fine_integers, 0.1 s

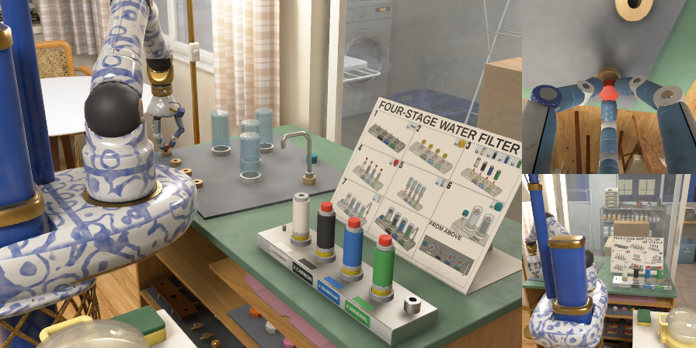R 370 466 47, 0 0 -100, -93 38 0, 16, tips 0 -16 146, 14 8 146, -14 8 146. Base. Camera -338 -1121 659, 51 77 -38, 83 -55 -1
37047,46644,4695,17529,-26053,-57,1614,0,-1583,14618,1365,793,14594,-1440,824,14588,0,0,0

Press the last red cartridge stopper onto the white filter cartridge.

37046,44577,7275,16695,-26606,-58,142,0,-600,14165,81,15,13903,-317,166,13969,1,-17,0
